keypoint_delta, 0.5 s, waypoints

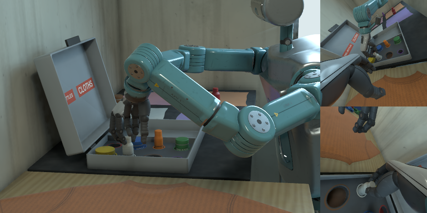R -111 458 1388, 0 100 0, -83 0 -55, 14, tips 16 29 125, 21 59 126, 4 59 125. L -67 386 1203, 0 100 -1, 37 -1 -93, 60, tips 15 -9 124, 21 -83 126, 4 -84 126. Base. Camera 540, -1 25 97, 100 3 0

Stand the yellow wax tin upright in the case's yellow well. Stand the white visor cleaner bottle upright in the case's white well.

R500502500508500505492500494t500494500i500506500m500506500 L500500500501501496498501504t500500500i500500500m500500500 B500500500
